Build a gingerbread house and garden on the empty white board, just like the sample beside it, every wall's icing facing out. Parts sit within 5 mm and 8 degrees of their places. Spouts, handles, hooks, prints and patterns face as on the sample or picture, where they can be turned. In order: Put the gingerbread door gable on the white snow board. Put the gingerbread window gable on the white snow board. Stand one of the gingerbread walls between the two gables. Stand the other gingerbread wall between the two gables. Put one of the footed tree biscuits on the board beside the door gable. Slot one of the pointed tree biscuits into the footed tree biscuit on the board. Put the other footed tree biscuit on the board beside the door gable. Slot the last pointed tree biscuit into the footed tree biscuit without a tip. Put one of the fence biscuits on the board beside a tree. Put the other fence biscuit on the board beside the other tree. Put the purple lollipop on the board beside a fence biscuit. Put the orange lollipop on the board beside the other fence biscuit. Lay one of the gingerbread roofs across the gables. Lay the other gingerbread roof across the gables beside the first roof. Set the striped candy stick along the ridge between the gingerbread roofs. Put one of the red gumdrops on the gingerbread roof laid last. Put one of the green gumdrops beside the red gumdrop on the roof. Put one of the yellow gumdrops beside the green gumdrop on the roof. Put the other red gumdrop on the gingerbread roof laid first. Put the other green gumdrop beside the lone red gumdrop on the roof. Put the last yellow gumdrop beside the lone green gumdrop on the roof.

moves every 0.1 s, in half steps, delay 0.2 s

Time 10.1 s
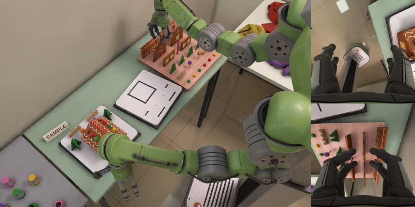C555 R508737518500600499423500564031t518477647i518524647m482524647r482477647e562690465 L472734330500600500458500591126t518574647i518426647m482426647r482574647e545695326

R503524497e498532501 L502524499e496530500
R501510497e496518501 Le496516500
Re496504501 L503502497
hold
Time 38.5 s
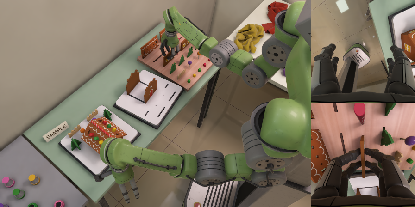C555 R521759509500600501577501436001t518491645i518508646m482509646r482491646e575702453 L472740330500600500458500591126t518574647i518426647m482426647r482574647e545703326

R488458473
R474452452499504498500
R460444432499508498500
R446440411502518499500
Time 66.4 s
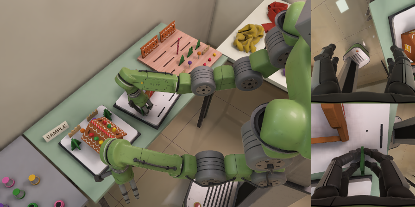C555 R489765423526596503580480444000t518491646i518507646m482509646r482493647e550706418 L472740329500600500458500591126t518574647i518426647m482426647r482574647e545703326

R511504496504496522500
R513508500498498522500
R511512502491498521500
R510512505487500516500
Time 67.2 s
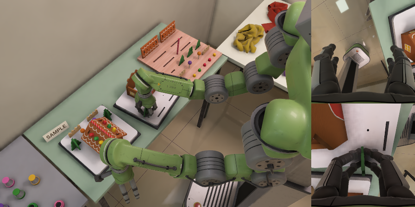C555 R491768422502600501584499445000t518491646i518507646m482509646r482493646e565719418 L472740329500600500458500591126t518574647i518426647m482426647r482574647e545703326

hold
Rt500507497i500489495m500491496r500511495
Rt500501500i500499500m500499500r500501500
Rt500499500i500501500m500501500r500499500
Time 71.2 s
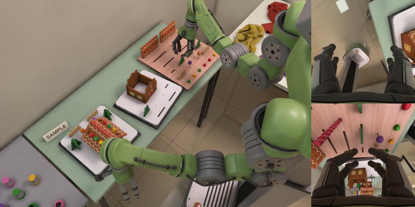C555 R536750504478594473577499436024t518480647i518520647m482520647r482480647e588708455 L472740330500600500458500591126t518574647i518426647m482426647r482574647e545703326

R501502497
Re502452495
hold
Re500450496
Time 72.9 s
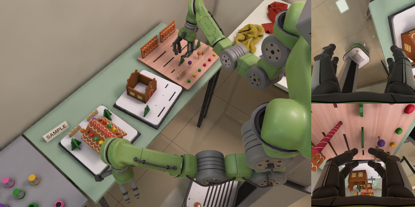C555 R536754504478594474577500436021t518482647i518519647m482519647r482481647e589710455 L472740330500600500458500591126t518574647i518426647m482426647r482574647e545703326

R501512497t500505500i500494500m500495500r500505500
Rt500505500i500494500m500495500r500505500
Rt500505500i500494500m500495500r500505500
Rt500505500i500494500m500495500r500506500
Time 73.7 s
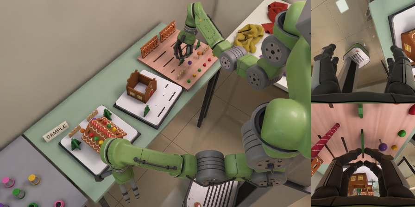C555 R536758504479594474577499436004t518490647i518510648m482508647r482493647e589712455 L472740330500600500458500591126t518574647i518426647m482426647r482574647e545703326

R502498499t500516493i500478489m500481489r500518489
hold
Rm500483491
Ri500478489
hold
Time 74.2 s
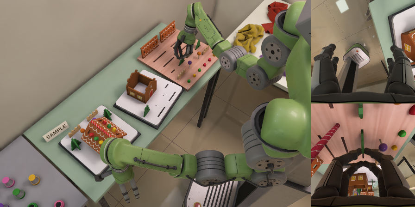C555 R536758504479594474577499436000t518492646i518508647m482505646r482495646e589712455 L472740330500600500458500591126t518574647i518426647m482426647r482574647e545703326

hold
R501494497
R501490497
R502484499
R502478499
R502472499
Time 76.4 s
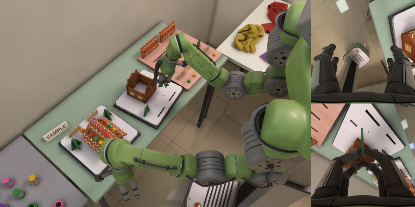C555 R505739447471595511512515402000t518492646i518508647m482505646r482495645e587720424 L472740329500600500458500591126t518574647i518426647m482426647r482574647e545703326

R454474410510558522500
R462480425508552523500
R470488441508542521500
R481498460504528516500
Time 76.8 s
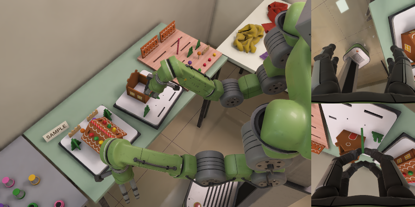C555 R495734427468589532468522408000t518492646i518508647m482505646r482495645e580721414 L472740329500600500458500591126t518574647i518426647m482426647r482574647e545703326

R491502476502518510500
R498506490
R502508499
hold
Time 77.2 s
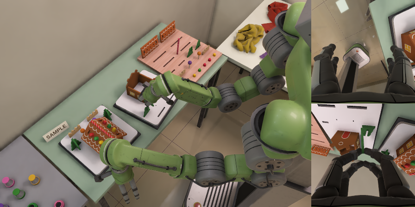C555 R490734420467585541449520416000t518492646i518508647m482505646r482495645e576721408 L472740329500600500458500591126t518574647i518426647m482426647r482574647e545703326

hold
hold
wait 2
R503498503
hold
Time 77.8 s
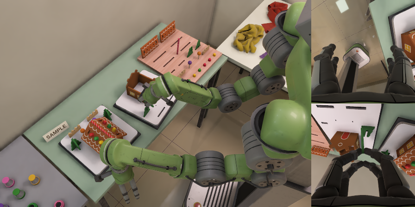C555 R490735420467585541449520416000t518492646i518508647m482505646r482495645e576722408 L472740329500600500458500591126t518574647i518426647m482426647r482574647e545703326

hold
hold
R503504501499504503500
R501510504497508503500
R501512504
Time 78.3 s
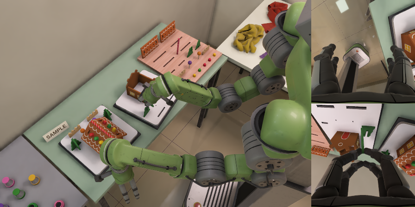C555 R490735420467585541449520416000t518492646i518508647m482505646r482495645e576722408 L472740329500600500458500591126t518574647i518426647m482426647r482574647e545703326

R501508504
R501504502
R499502503
R496502506499500498500
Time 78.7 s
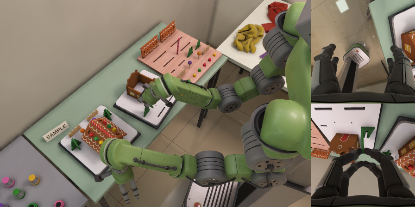C555 R490737421467585541446519418000t518492646i518508647m482505646r482495645e576723409 L472740329500600500458500591126t518574647i518426647m482426647r482574647e545703326

R490502508497502497500
R488504509492502490500
R488508509489504483500
R491514510489504481500
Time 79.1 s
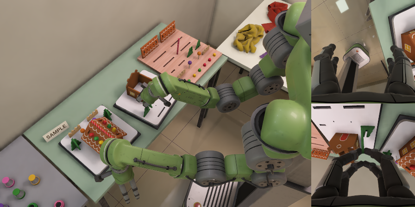C555 R488738422469586540446518418000t518492646i518508647m482505646r482495645e575722409 L472740329500600500458500591126t518574647i518426647m482426647r482574647e545703326

R492520507490504484500
R498520505495502491500
R503516501
R504514500
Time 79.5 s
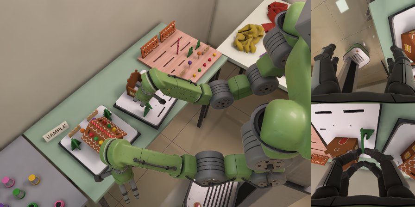C555 R486742423481592534446519418000t518492646i518508647m482505646r482495645e568718410 L472740329500600500458500591126t518574647i518426647m482426647r482574647e545703326

R503510501
R502506499
R502504499
R501502497
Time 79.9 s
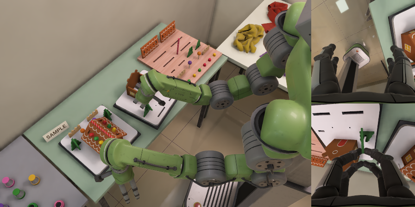C555 R486745423481592534446519418000t518492646i518508647m482505646r482495645e568719410 L472740329500600500458500591126t518574647i518426647m482426647r482574647e545703326

R499502496
R499502496496500501500
R502502499492500503500
R507502506486500507500
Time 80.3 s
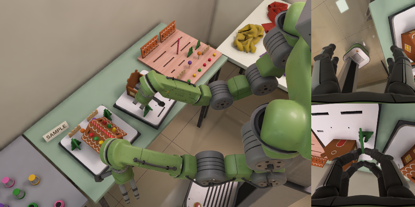C555 R486745422481592534446519418000t518492646i518508647m482505646r482495645e568719410 L472740329500600500458500591126t518574647i518426647m482426647r482574647e545703326

R512506515481500511500
R513510519478500515500
R512516515480500514500
R508522510488500509500
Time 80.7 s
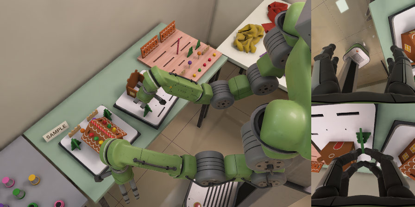C555 R487746424476594524445507417000t518492646i518508647m482505646r482495645e570721412 L472740329500600501458500591126t518574647i518426647m482426647r482574647e545703326

R504524505
R503520501
R502512499
R502506499
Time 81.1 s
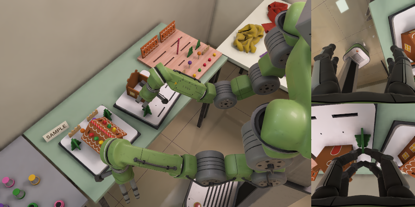C555 R488751425471594517445498416000t518492646i518508647m482505646r482495645e575726415 L472740329500600500458500591126t518574647i518426647m482426647r482574647e545703326

hold
hold
Rt500510496i500483492m500487494r500513494
Rt500503499i500494498m500496498r500504498
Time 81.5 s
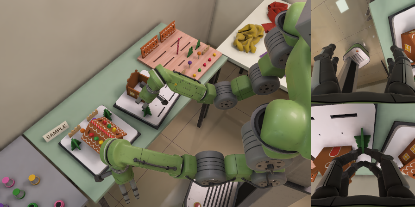C555 R487752425471594517445498416000t518492646i518508647m482505646r482495645e575726415 L472740329500600500458500591126t518574647i518426647m482426647r482574647e545703326

Rt500499500i500501500m500501500r500499500
Rm500501500r500499500
Rt500499499i500502500m500502500r500498500
R503500501t500498499i500503500m500502499
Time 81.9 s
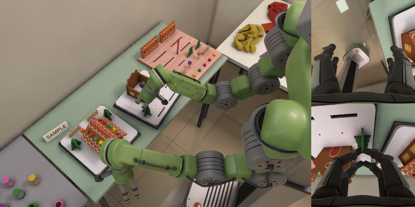C555 R487752425471594517445498416003t518490647i518509647m482507646r482493646e575726415 L472740329500600500458500591126t518574647i518426647m482426647r482574647e545703326

Rt500495500i500508500m500506500r500494500
Rt500489500i500515500m500512500r500488500
R503500501t500489500i500517499m500514501r500486500
Ri500510500r500489501
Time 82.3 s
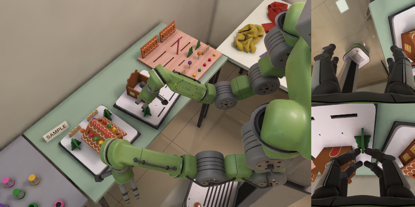C555 R487752425471594517445498416010t518486646i518513647m482510646r482490646e575726415 L472740329500600500458500591126t518574647i518426647m482426647r482574647e545703326

Rt500497500i500503500
Ri500499500
R503496501i500498500r500499500
R503490501
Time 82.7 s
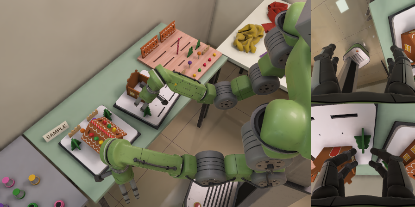C555 R487752425471594517445499416032t518477646i518525646m482522646r482478647e575726415 L472740329500600500458500591126t518574647i518426647m482426647r482574647e545703326

R503482503
R507466514
R513450529
R523434551
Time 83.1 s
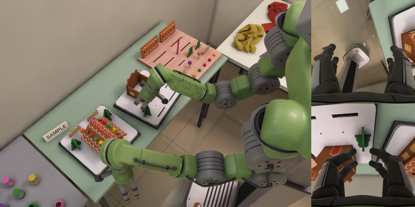C555 R488751425471594517445499416031t518477646i518523646m482523646r482477647e575726415 L472740329500600500458500591126t518574647i518426647m482426647r482574647e545703326

R533428573499496498500
R547438592502488495500
R556454605505478490500
R567478612505466485500
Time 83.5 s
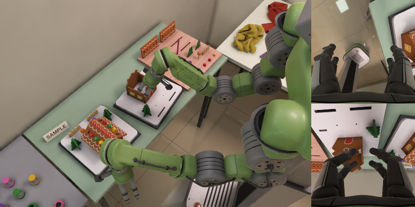C555 R492737437471594516447498415030t518477646i518523646m482523646r482477647e574722419 L472740329500600501458500591126t518574647i518426647m482426647r482574647e545703326

R574494615506456483500
R581508615506448483500
R581510615508444480500
R581514615506444481500
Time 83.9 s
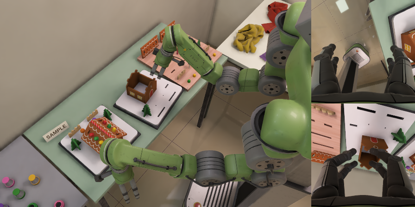C555 R506733460476596513471506405030t518477646i518523646m482523646r482477647e580716427 L472740329500600501458500591126t518574647i518426647m482426647r482574647e545703326

R581512615506444481500
R583514616505444483500
R581512617505442483500
R581514617503442484500
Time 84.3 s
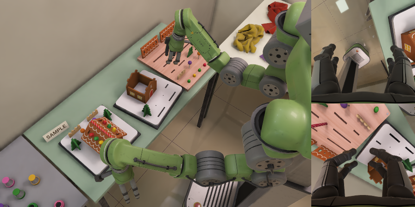C555 R523736483485598508511510401030t518477646i518523646m482523646r482477647e586711435 L472740329500600500458500591126t518574647i518426647m482426647r482574647e545703326

R580514613501442485500
R578520608499444485500
R573526599500446487500e506462556 Le498502501
R559540580500454489500
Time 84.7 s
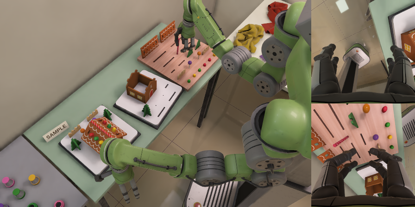C555 R539739507493600503550506414030t518477646i518523646m482523646r482477647e588704445 L472740330500600500458500591126t518574647i518426647m482426647r482574647e545703326

R545550558499464492500
R529556532500474496500
R515548512501484497500
R504534500
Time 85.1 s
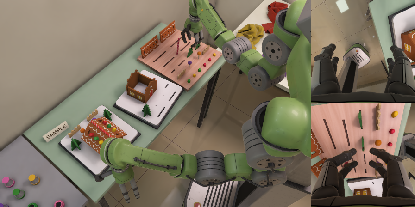C555 R551748522499600499574500432030t518477646i518523646m482523646r482477647e589699455 L472740330500600500458500591126t518574647i518426647m482426647r482574647e545704326

R501518497
hold
hold
hold
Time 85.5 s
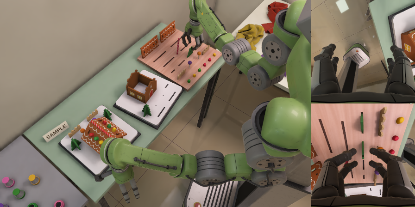C555 R552755523500600500577500436030t518477646i518523646m482523646r482477647e589703456 L472740330500600500458500591126t518574647i518426647m482426647r482574647e545704326

hold
hold
R499498498
R499498496
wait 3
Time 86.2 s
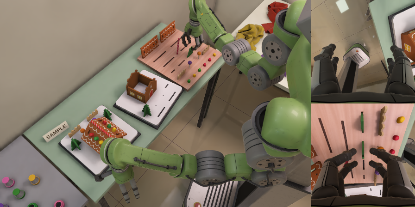C555 R552755523500600500577500436030t518477646i518523646m482523646r482477647e589703456 L472740330500600500458500591126t518574647i518426647m482426647r482574647e545704326

R501520497t500504500i500496500m500495500r500505500
R501542497
R501558497t500504500i500495500r500505500
R502556499t500504500i500495500m500495500r500505500
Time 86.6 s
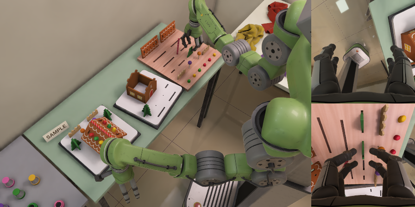C555 R552758522500600500577500436027t518479646i518522646m482521646r482479647e589703456 L472740330500600500458500591126t518574647i518426647m482426647r482574647e545704326

R502548499t500504500i500496500m500495500r500505500
R502532499t500504500i500495500r500505500
R501516497t500504500i500495500m500495500r500505500
Rt500504500m500495500r500505500
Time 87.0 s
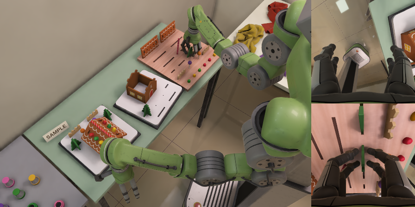C555 R552768523500600500577500436017t518484646i518517646m482515647r482485647e590708455 L472740330500600500458500591126t518574647i518426647m482426647r482574647e545704326

Rt500504500i500495500m500495500r500505500
Rt500504500i500495500m500495500r500505500
Rt500504500i500495500m500495500r500505500
Rt500504500i500495500m500500499r500501500
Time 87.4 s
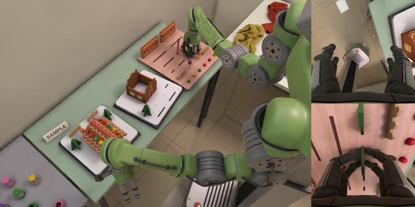C555 R552770522500600500577500436007t518489646i518512647m482510647r482490647e590709455 L472740330500600500458500591126t518574647i518426647m482426647r482574647e545704326

Rt500502499i500496498m500495498r500505498
Rt500506497i500489495m500488494r500513494
Rt500511494i500482491m500480491r500520490
Rt500513493i500481490m500479489r500521489
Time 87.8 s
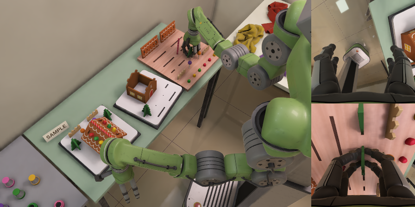C555 R552770522500600500577500436003t518490647i518509647m482510647r482491647e590709455 L472740330500600500458500591126t518574647i518426647m482426647r482574647e545704326

R502496499m500480490
R502492499t500512494
R501486497
R501482497
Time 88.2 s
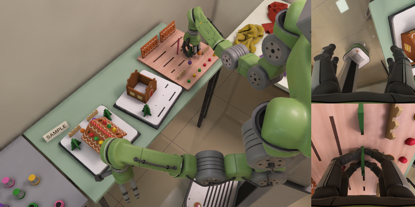C555 R552770522500600500577500436000t518491646i518508646m482509646r482492647e590709455 L472740330500600500458500591126t518574647i518426647m482426647r482574647e545704326

R501476497
R501470497
R499466492
R496466478
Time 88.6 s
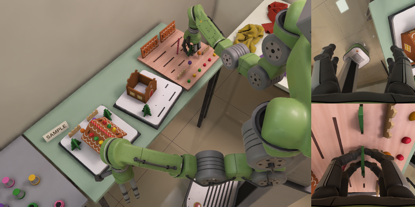C555 R552766522500600500577500436000t518491646i518508646m482509646r482492647e590708455 L472740330500600500458500591126t518574647i518426647m482426647r482574647e545704326

R488470455500498500500
R478474429497496499500
R462476409490494497500
R446480399483490494500
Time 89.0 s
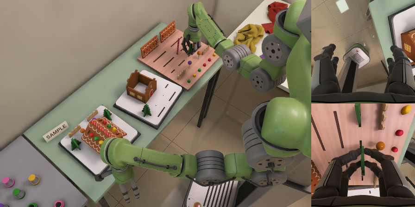C555 R550760516500600500577500436000t518491646i518508646m482509646r482492647e590707452 L472740330500600500458500591126t518574647i518426647m482426647r482574647e545704326

R430486396478486491500
R419494396476484492500
R415500397476486494500
R418508394482490496500
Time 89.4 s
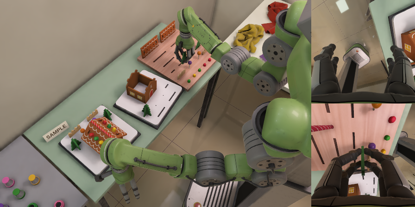C555 R538756496505599489582490443000t518491646i518508646m482509646r482492647e587705445 L472740329500600500458500591126t518574647i518426647m482426647r482574647e545704326

R427512395486494497500
R439516403491496499500
R453516424494498500500
R468520448
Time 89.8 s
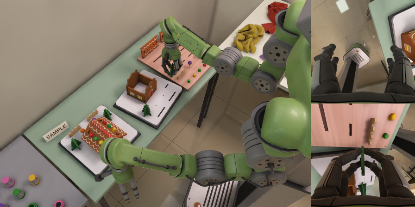C555 R522758475510597478585481450000t518491646i518508646m482509646r482492647e578703442 L472740330500600500458500591126t518574647i518426647m482426647r482574647e545704326

R483516472498500501500
R496512489
R499506498
hold
